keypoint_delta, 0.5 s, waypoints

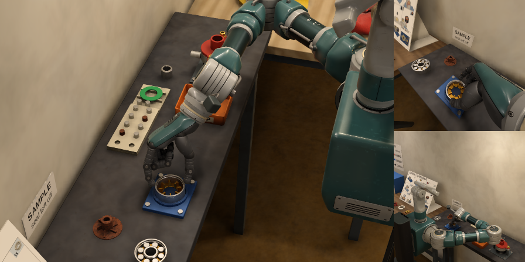R -51 975 933, 5 88 -47, -100 0 -10, 37, tips 15 11 124, 15 82 125, 6 43 70, -10 40 60, -22 40 55. Camera 1025, 0 67 74, 100 -1 0

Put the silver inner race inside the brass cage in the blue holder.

R500490500495500500504500501t500501500i500500500m500500505r500500505l500500503
